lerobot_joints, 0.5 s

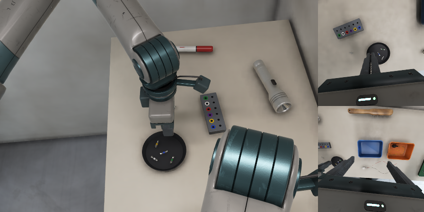R joints 111 6 -85 76 -71 102 -107, 601 50 1092, 0 0 -100, 0 -100 0, 128. L joints 121 63 -119 125 100 -81 58, 479 344 913, 1 1 -100, 0 -100 -1, 4. Torso joints 604. Camera 550 -92 1681, -10 55 -83, 99 3 -10
{"right_j1.pos": 110.8, "right_j2.pos": 6.5, "right_j3.pos": -84.9, "right_j4.pos": 76.5, "right_j5.pos": -71.4, "right_j6.pos": 101.7, "right_j7.pos": -107.1, "right_grip.pos": 100, "left_j1.pos": 120.6, "left_j2.pos": 62.6, "left_j3.pos": -119.1, "left_j4.pos": 125.0, "left_j5.pos": 99.7, "left_j6.pos": -81.4, "left_j7.pos": 58.3, "left_grip.pos": 3, "t1.pos": 604.2}

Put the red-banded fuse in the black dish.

{"right_j1.pos": 110.8, "right_j2.pos": 6.5, "right_j3.pos": -84.9, "right_j4.pos": 76.6, "right_j5.pos": -71.4, "right_j6.pos": 101.7, "right_j7.pos": -107.0, "right_grip.pos": 100, "left_j1.pos": 119.1, "left_j2.pos": 62.5, "left_j3.pos": -119.3, "left_j4.pos": 127.5, "left_j5.pos": 98.3, "left_j6.pos": -79.9, "left_j7.pos": 61.0, "left_grip.pos": 0, "t1.pos": 604.2}
